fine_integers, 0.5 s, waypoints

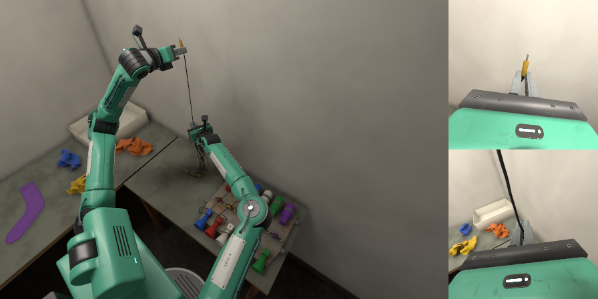R 643 382 397, 27 93 -25, 96 -29 -1, 5. L 634 379 774, 98 14 -17, 20 -89 42, 10. Base. Camera 154 -285 1145, 48 44 -76, 69 -73 1
64325,38227,39731,-16359,-12091,-12504,470,63393,37912,77362,21654,6496,18916,953,0,0,0

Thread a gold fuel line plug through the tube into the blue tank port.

64333,38245,39707,-16359,-12092,-12505,729,63406,37905,77392,21644,6488,18935,0,0,20,3
